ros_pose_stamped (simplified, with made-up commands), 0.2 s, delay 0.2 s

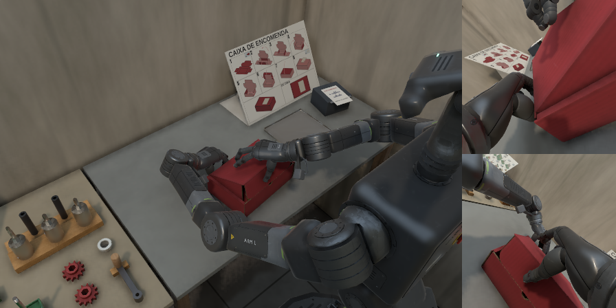R 433 50 976, 33 23 -91, 76 51 40, 87, tips 18 -4 125, 24 98 127, 6 97 125, -10 41 63, -21 40 57. L 570 68 868, -1 -38 -93, -10 92 -37, 18, tips 15 -30 124, 24 -63 126, 6 -63 126, -10 -41 66, -21 -39 60. Base. Camera -142 593 1838, 55 -44 -71, -63 -78 0
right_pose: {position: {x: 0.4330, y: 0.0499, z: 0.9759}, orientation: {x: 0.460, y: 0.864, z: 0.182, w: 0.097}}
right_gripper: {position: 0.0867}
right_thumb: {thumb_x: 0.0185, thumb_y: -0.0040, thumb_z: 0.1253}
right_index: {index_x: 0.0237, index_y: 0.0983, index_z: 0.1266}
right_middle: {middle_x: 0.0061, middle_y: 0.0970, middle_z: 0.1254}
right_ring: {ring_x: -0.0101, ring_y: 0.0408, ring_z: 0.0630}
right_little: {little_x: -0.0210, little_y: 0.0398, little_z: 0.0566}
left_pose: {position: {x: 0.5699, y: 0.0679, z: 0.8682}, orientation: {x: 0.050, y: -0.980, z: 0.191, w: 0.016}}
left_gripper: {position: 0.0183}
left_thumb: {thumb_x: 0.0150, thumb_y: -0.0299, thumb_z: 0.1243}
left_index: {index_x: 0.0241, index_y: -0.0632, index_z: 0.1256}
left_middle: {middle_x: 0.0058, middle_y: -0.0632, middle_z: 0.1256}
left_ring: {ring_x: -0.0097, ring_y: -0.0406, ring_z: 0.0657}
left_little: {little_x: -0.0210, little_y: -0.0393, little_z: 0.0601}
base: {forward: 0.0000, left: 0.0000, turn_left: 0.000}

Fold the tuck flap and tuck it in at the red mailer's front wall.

right_pose: {position: {x: 0.4473, y: 0.0573, z: 0.9641}, orientation: {x: 0.471, y: 0.878, z: 0.080, w: 0.043}}
right_gripper: {position: 0.0725}
right_thumb: {thumb_x: 0.0149, thumb_y: 0.0024, thumb_z: 0.1263}
right_index: {index_x: 0.0238, index_y: 0.0981, index_z: 0.1266}
right_middle: {middle_x: 0.0061, middle_y: 0.0972, middle_z: 0.1258}
right_ring: {ring_x: -0.0102, ring_y: 0.0410, ring_z: 0.0630}
right_little: {little_x: -0.0210, little_y: 0.0398, little_z: 0.0569}
left_pose: {position: {x: 0.5690, y: 0.0681, z: 0.8678}, orientation: {x: 0.047, y: -0.980, z: 0.191, w: 0.015}}
left_gripper: {position: 0.0190}
left_thumb: {thumb_x: 0.0152, thumb_y: -0.0300, thumb_z: 0.1243}
left_index: {index_x: 0.0247, index_y: -0.0640, index_z: 0.1253}
left_middle: {middle_x: 0.0058, middle_y: -0.0627, middle_z: 0.1255}
left_ring: {ring_x: -0.0098, ring_y: -0.0410, ring_z: 0.0653}
left_little: {little_x: -0.0207, little_y: -0.0393, little_z: 0.0599}
base: {forward: -0.0001, left: 0.0001, turn_left: 0.000}
